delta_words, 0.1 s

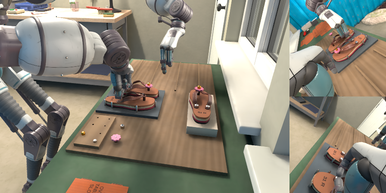R -85 410 780, 0 100 1, 26 -1 97, 0, tips 24 44 134, 28 69 135, 9 56 80. L 103 363 979, 1 100 -1, 35 1 93, 47, tips 21 -12 154, 21 -104 155, 9 -54 93. Base. Camera 464, 0 47 88, 100 0 0

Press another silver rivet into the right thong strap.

R right 0 open 1t501504498i501495498m500500499 L right 0 open 1t500500500i501500500m500500500 B500500500
